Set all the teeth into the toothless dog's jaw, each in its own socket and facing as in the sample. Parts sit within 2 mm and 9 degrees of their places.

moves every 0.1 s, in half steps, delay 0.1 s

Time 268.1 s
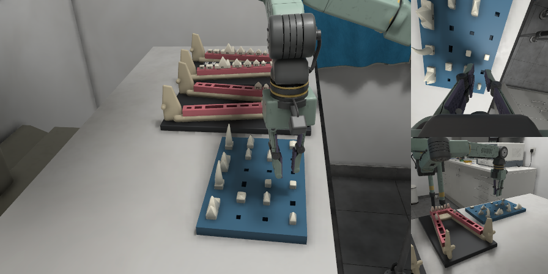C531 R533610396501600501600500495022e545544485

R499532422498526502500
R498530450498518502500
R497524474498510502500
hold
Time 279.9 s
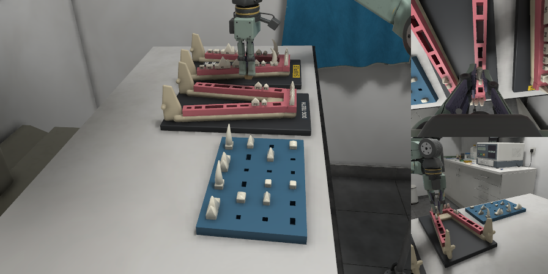C531 R525603513500600500533500594013e602555557

hold
hold
R498516498500498500500
R498534496
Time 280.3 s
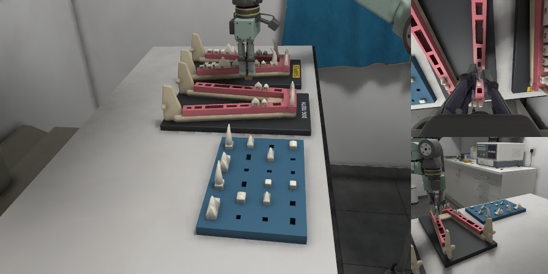C531 R525604513500600500533500594013e603556557

R500540496
R500534498
R500524500
R500516502
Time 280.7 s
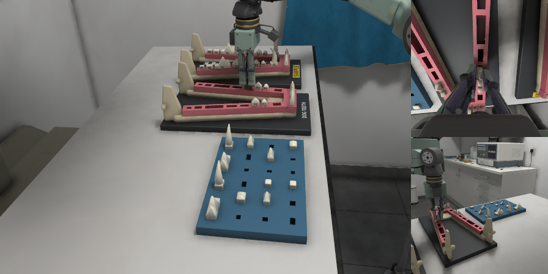C531 R525612513500600501532500595013e602560558

R500514500
R500514500
hold
R500502500
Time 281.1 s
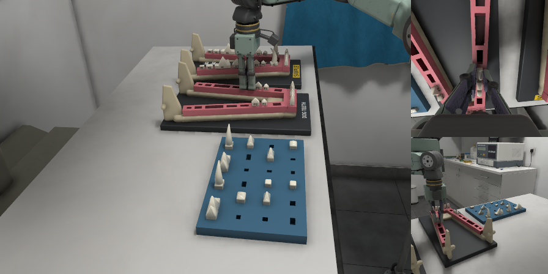C531 R525614513500600500532500595013e602561558

hold
hold
R500500500500500500510
R500500500500500500509
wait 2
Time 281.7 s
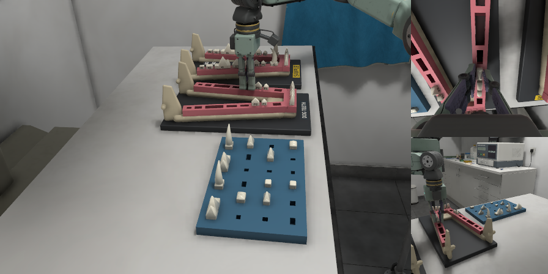C531 R525614513500600500532500595022e603561558

hold
hold
R500488500
R500468500
R500442496500502500500
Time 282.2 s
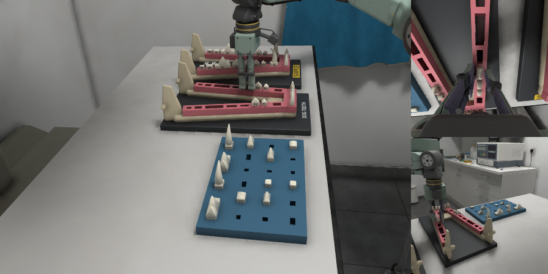C531 R525611513500600500532500595022e603559558

R500418488500504500500
R500418462500514500500
R499442420500528500500
R497472388500540498500
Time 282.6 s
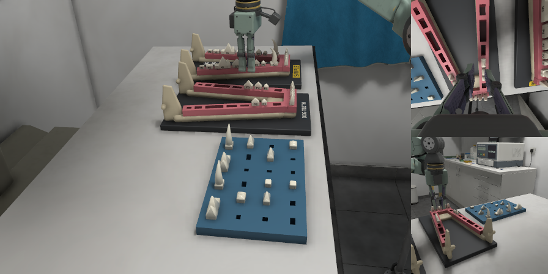C531 R525596505499600500542500591022e599550555

R497490378500544498500
R499502378500544500500
R499508378498544500500
R499512376498544500500e428486447
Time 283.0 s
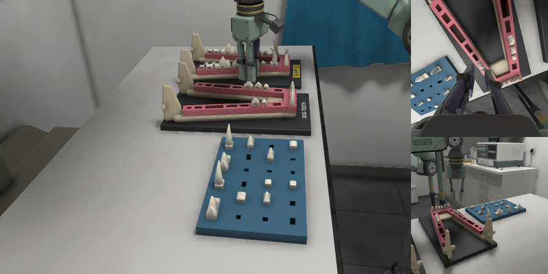C531 R524596479500600501568499573022e585543545

R497516376498546500500e420500441
R499520378500544500500e425498437
R497520380498544502500e425504431
R499522378498544502500e423516425
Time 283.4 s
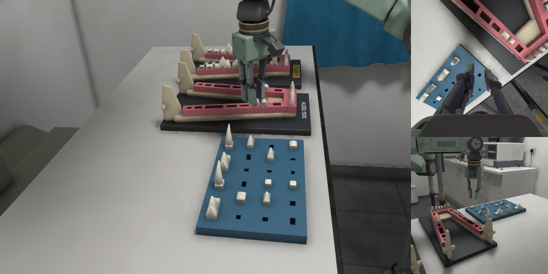C531 R524599454500600501588499548022e569542531

R499524380498544500500e429514419
R499526382500544500500e438502411
R497526380500544502500e444494404
R497530382500544502500e452496402
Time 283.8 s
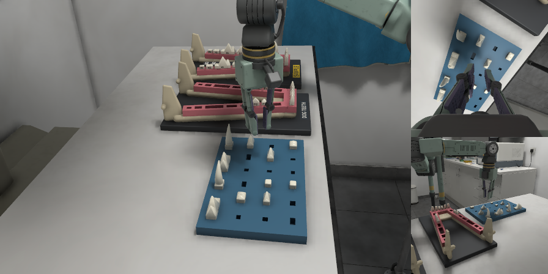C531 R523605428500600501598500518022e554543512

R497534382498544502500
R498534392498540500500
R500532406498534500500
R499530430498526502500
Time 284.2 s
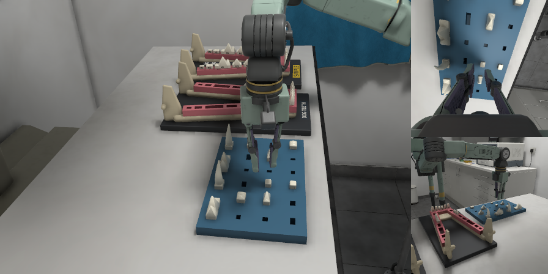C531 R523612406501600501599499490022e547545492

R498528452498518502500
R497520476500510502500
R498510490
hold
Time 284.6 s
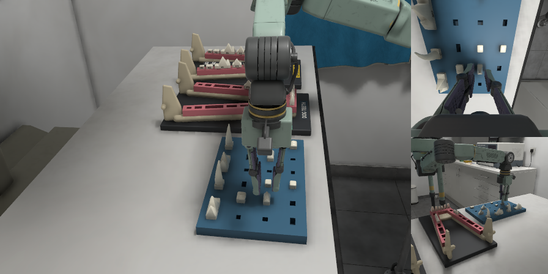C531 R523616399500600501598500481022e545546485

R500500500498500500500
hold
R502508502
R502522502
